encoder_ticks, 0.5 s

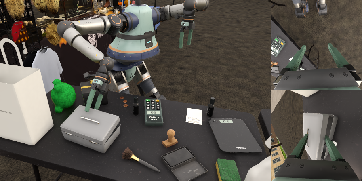R joints 47 99 -73 111 37 -68 16, 344 -631 100, 24 -66 -72, -23 68 -70, 60. L joints 108 22 -88 101 -72 95 -100, 385 47 259, 0 0 -100, 0 100 0, 80. Torso joints 252. Camera 1018 -1052 645, -60 63 -50, 72 69 0
2586,3169,1214,3312,2473,1277,2230,60,3277,2297,1043,3195,1230,3128,911,80,252

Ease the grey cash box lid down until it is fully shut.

2575,3161,1204,3321,2456,1273,2257,60,3277,2297,1043,3195,1230,3128,911,80,252
